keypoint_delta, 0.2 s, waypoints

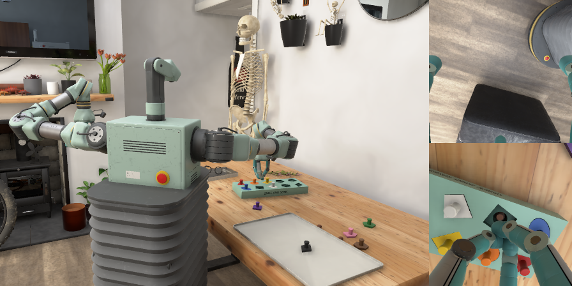R 235 512 1626, 0 100 0, -100 0 -8, 3, tips 0 1 143, 11 -10 146, 11 7 139. L -574 323 1509, 0 100 0, 97 0 -25, 142, tips 0 82 147, 71 -41 147, -71 -41 147. Base. Camera 609, 0 21 98, 100 -2 0

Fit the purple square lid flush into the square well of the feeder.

R500484486524500501475500497t500478504i512517501m471510507 L500500500500500500500500500 B500500500
